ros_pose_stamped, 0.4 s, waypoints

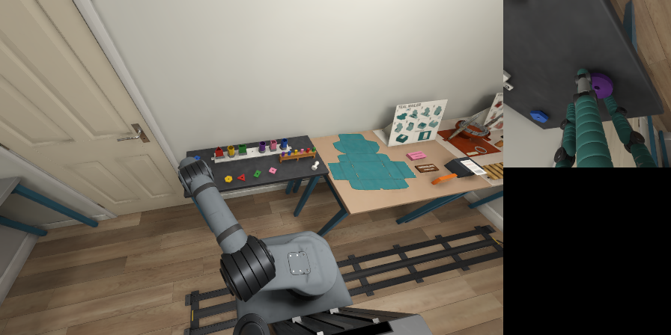R 626 369 29, 45 6 -89, -88 -12 -45, 53. Base. Head -9 52. Camera 14 156 884, 61 -10 -79, -16 -99 0
pose: {position: {x: 0.6255, y: 0.3694, z: 0.0285}, orientation: {x: -0.733, y: 0.639, z: -0.151, w: 0.176}}
gripper: {position: 0.0529}
base: {forward: 0.0000, left: 0.0000, turn_left: 0.000}
head: {pan: -0.163, tilt: 0.909}

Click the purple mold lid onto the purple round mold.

pose: {position: {x: 0.6278, y: 0.3650, z: 0.0435}, orientation: {x: -0.733, y: 0.640, z: -0.151, w: 0.175}}
gripper: {position: 0.0424}
base: {forward: 0.0000, left: -0.0001, turn_left: 0.000}
